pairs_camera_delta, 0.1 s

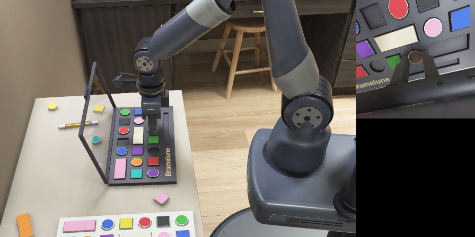R -67 23 1159, 1 77 64, -4 -64 77, 26. Base. Camera 781, -1 -77 -64

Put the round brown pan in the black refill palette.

position x=+1 y=+0 z=+1 grip=+15
